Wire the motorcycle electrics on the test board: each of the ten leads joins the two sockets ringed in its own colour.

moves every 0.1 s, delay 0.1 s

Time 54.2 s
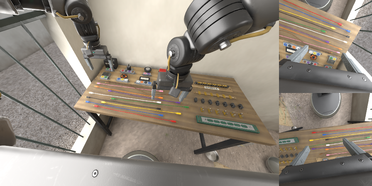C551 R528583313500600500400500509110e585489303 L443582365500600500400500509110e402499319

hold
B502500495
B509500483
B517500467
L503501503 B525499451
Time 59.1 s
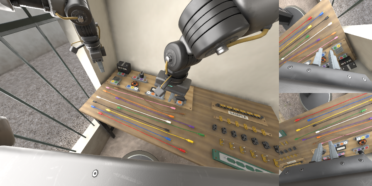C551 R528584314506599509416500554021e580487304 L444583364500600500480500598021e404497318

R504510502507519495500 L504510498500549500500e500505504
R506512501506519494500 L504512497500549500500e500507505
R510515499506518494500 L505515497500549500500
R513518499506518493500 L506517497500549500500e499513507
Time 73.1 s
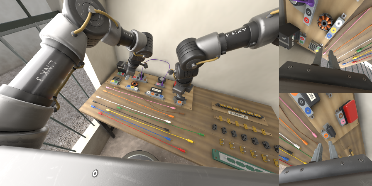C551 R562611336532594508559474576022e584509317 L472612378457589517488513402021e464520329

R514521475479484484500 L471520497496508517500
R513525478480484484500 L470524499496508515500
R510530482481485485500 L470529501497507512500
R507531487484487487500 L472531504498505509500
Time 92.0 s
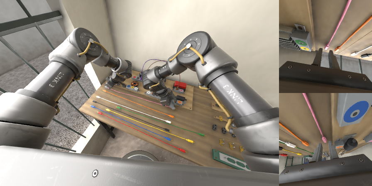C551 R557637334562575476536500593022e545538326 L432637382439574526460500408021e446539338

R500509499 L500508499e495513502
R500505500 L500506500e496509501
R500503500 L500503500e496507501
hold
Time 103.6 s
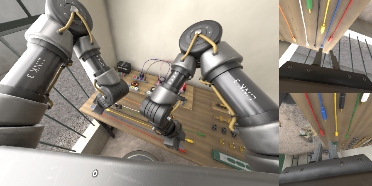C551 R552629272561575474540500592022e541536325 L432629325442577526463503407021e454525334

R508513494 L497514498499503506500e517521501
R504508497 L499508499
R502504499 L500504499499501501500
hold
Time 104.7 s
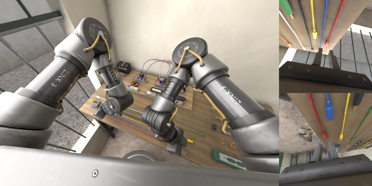C551 R554633270561574473540500592022e541542326 L431633324439574527460500408021e458531334

R501514500 L499514498
R500514500 L500514499
R500512500 L500512500
R500509500 L500509500
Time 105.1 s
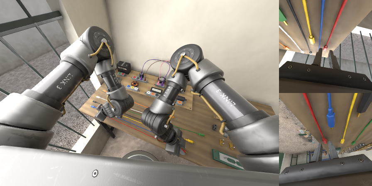C551 R554639270561574473540500592022e541548326 L431639324439574527460500408021e459537335

R500506500 L500505500
R499503500500501500500 L501503501
R500501500
hold
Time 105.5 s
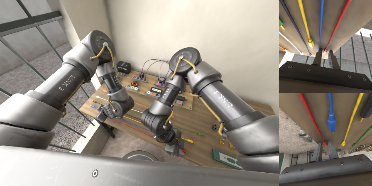C551 R554640271561574473540500592022e541549326 L431640324439574527460500408021e459539335

hold
R500501500500500500479 L500501500500500500479
hold
hold
L500501500500500500500
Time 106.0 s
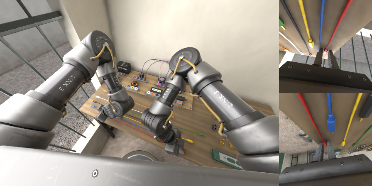C551 R554640271561574473540500592012e541549326 L431640324439574527460500408011e459539335

hold
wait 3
R499491499 L500491499
R498480500 L502481499500499500500
R497468502500502500500 L504468499500494500500
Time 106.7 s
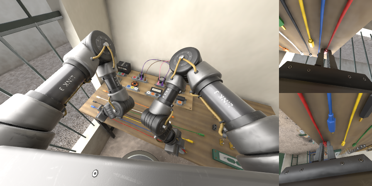C551 R554638270561574473540500592012e541546326 L431638324439574527460500408011e459535334

R498462503501505501500 L505462500500487499500
R500463508501508502500 L506462505499478498500
R502467512502510503500 L507467510499472496500
R503473516502512504500 L508473515499470494500
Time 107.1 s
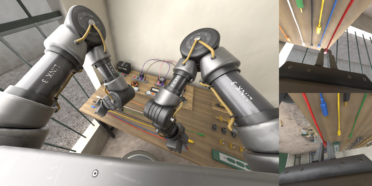C551 R554623274557576469549500587012e551529326 L434623326436576510486500401011e450518333

R504476518503512506500e545462492 L508477517500470493500
R504479521504512506500 L509479519501470492500
R502479524505511507500 L510479521502470492500
R499479529506511507500 L510478524503471491500
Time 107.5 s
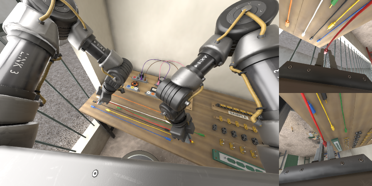C551 R555614280546582465561500579012e569515322 L437615332444582488522500402011e436510331

R496479534507511508500 L510479526504471490500
R492479539508511508500 L511479529506471490500
R489480541509510509500 L512480530508471490500
R485480544510510509500 L512481531509472490500
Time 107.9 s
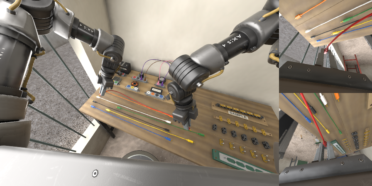C551 R553606294531589467572500569012e583506315 L442606343464589474559500419011e426507329

R482482545511510509500e514484487 L512482531510473490500
R478484547512511508500 L512485532511473491500
R474487550513510508500 L510487533513473492500
R469490555514510509500 L509491535515474492500
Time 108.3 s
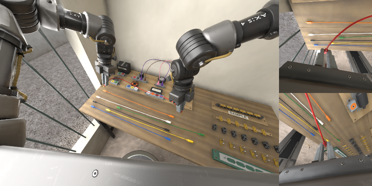C551 R545599313516596478582500558012e586501312 L447599356486596477585500447011e417507328

R465493560515509510500 L510493539517476493500e483502498
R464497562516507509500 L510496541517481494500e489502499
R463499564517505509500 L510498542518486495500
R462500564517503509500 L510500542519491496500
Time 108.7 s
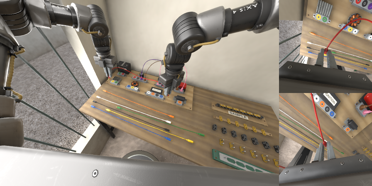C551 R532597337502600497588500548012e581503314 L450597371499600497597500476011e412508328

R461500565517502509500e478511510 L509500543520496496500
R461500565517501509500e477513510 L508500543519499496500
R461500565518500509500e477515510 L508499543519500496500
R461501564518500509500e476519511 L509500542519500497500
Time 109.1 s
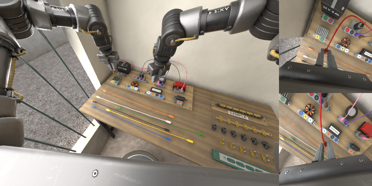C551 R516596363490598519589500546012e572508319 L454596389504597523598500482011e411511329

R461502564518500509500e475521511 L510501542520501497500
R460506562518500510500 L509505540520501497500
R459512561519500510500 L507511539521501497500e490527507
R461524557520500510500 L505523537521501497500
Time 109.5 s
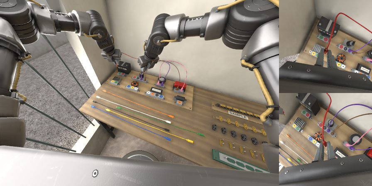C551 R501597388478589541589501546012e561519323 L457597405509588547598500483011e410518331

R466534550520500509500 L503534533521501497500
R476543537517500508500 L502542525519501497500
R486545522514499507500 L502545515515501497500
R494540509509499505500 L501540506510501498500
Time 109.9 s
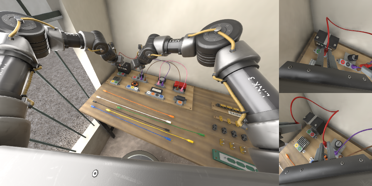C551 R490610406469573561589500546012e556537327 L459610417512572568598500482011e407534334

R498532501506500503500 L500532501506501499500e492534502
R499522498503500502500 L501522498e495524501
R499514498 L500514498501500500500e498515501
R499507499 L500506499
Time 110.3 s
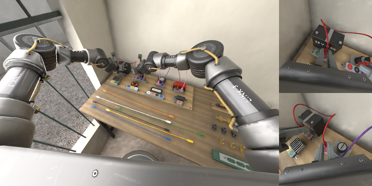C551 R488622408466567566589500546012e556546328 L458622418514566573598499482011e405543335

R500503499 L501503499
hold
hold
L500500500
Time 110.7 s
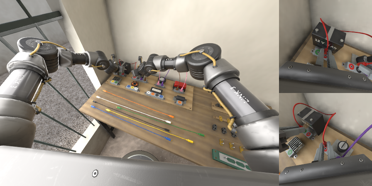C551 R488624408466567566589500546012e556547328 L458624418514566574598500482011e405544335

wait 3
R497503497 L503503499
R495507495 L505506498
R495510496 L505508498
R498510499 L502508499
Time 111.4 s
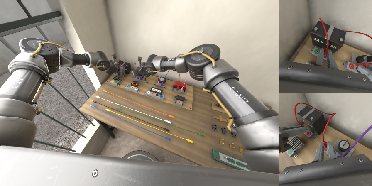C551 R487625406466567566589500546012e555548328 L460625418514566573598500482011e406546335

R500508500 L501508500
R500507499 L500507500
R500506500 L500506500
R500506500 L500506499
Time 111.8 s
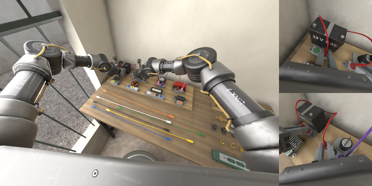C551 R487629406466567566589500546012e554551328 L460628418514566574598500482011e406548336

R500504500 L500505499
hold
hold
hold
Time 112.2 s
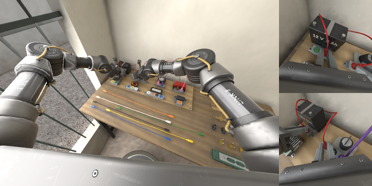C551 R487629407466567566589500546012e554551328 L460629418514566574598500482011e407549336

R500506500 L500505500
R500509500 L500508500
R500512500 L500511500
R500513500 L500513500
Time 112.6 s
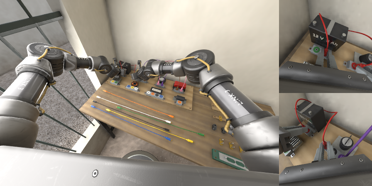C551 R487630407466566567589500546012e554553329 L460630419513565575598500482011e407550337

R500515500 L500514500
R500516500 L500512500
L500512500
L500512500497501501500
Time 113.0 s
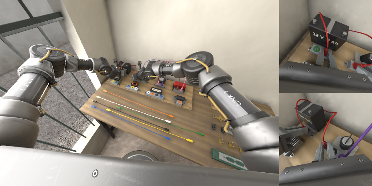C551 R487632408465565568589500546012e554554329 L460631419513564576598500483011e407551337

hold
hold
R500505500 L499505500
R500499500 L500500500
R500498500 L500498500
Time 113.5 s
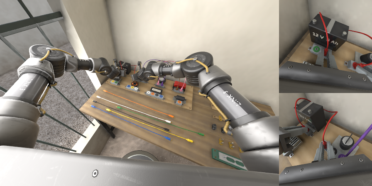C551 R487631407466566567589500546012e554553328 L460631418514565575598500482011e406550336

hold
hold
R500498500500500500510 L500498500500500500510
hold
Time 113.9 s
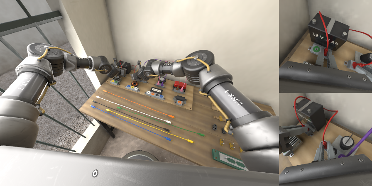C551 R487631406466567565589500546012e554553328 L460631418514567573598500482011e407549336

hold
hold
R501500499 L499500499
R503494494 L499495494500500501500
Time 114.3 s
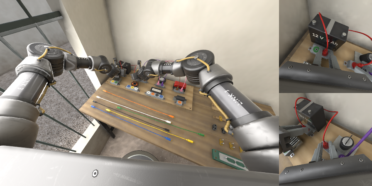C551 R487631406466567566589500546022e554552328 L460630418514566573598500482021e407549336

R506486488500500499500 L498488488499502502500
R509476482499499498500 L498480484496506506500
R511470479497499497500 L498476483494510511500
R510466480496498496500 L499475487491514517500
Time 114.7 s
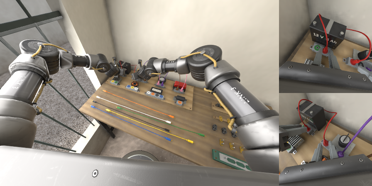C551 R490623400467569564588499547022e561543328 L459624413513570570596507474021e404542335

R510468482495497495500 L499478490489517520500
R511474478493496493500 L496481490488518521500
R515479471491496490500 L491485484488518521500e513476499
R518484460488495488500 L485488477488518521500e506480497
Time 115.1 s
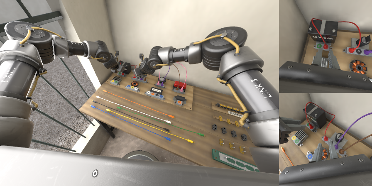C551 R494613393470576558586496551022e564530326 L458617409508582557585525453021e410530334

R523488450486494486500 L480491470488518521500e500485496
R527493442485492484500 L476492465488518521500e497484495
R530496437484492482500 L473495461488518521500e495484494
R531498434483491481500 L471496459489517520500e491488494
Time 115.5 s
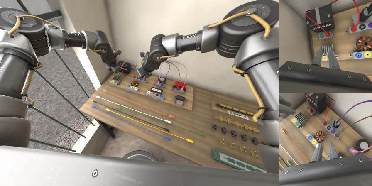C551 R505608369484591538578488561022e567516322 L448613394494591541557537427021e409523332

R531500433483492481500 L470498458490516519500e490491494
R531503433482492481500e492478491 L469499457490516518500
R531504433482492481500e489482492 L469499457490515518500
R532506432482491481500e486487494 L469501457489515518500e501484495
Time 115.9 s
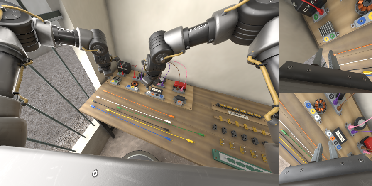C551 R517608344505599516567485572022e565507319 L436612378479592532529537412021e405518330

R532509432482491481500e483494497 L470504457489516519500e505487496
R532513433481491480500e477501501 L470508457489517520500e508493500
R530517436481491480500 L471512459489517520500e511501504
R528522441481491479500 L473519462489517520500e522502507
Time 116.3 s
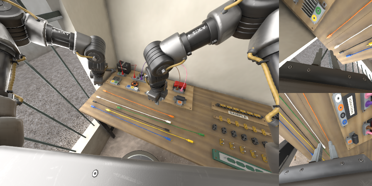C551 R528612320527596497556487582022e557507319 L425614363463589527503530404021e407515330

R525527447481491480500 L476524466489517520500e533508511
R520531457483492482500 L481527472489517520500e537517514
R514531469486493485500 L487528481490514517500e533527515
R508529481489495488500 L492528488492511513500e528530513
